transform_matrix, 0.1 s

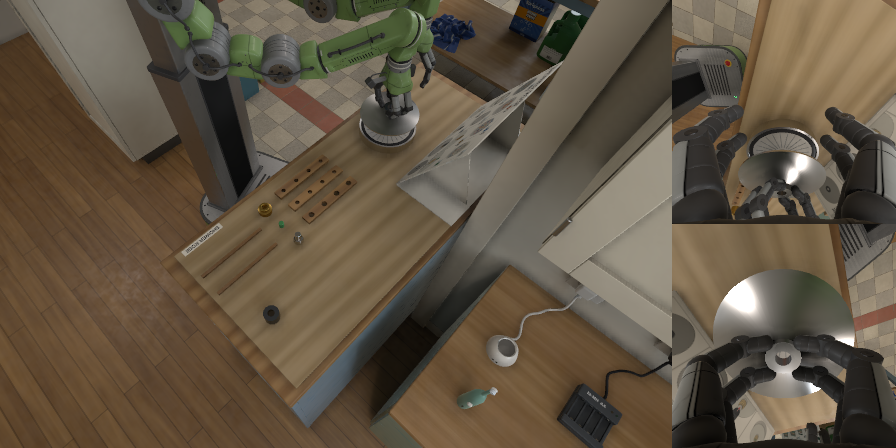R 536 25 986, 0 -1 -100, -76 65 0, 19, tips 19 -18 131, 18 17 131, -18 16 130, -18 -17 131. L 536 169 994, 0 -14 -99, 100 0 0, 91, tips 18 54 147, 18 -53 147, -18 -54 147, -18 54 146. Base. Camera 726 -828 1835, -18 46 -87, 92 40 2
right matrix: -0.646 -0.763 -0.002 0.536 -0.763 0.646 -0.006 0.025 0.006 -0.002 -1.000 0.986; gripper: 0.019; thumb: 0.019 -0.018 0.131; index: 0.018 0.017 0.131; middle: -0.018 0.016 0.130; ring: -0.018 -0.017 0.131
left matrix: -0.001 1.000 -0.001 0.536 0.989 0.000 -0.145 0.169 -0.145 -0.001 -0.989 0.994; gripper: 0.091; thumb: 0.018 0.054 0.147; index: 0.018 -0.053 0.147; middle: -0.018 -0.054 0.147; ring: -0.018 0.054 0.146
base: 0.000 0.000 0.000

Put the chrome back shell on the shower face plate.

right matrix: -0.641 -0.768 -0.003 0.536 -0.768 0.641 0.003 0.028 0.000 0.004 -1.000 0.980; gripper: 0.004; thumb: 0.018 -0.009 0.125; index: 0.018 0.000 0.121; middle: -0.018 0.001 0.120; ring: -0.018 0.000 0.121
left matrix: -0.001 1.000 -0.002 0.536 0.990 0.000 -0.144 0.169 -0.144 -0.002 -0.990 0.995; thumb: 0.018 0.053 0.147; middle: -0.018 -0.053 0.147
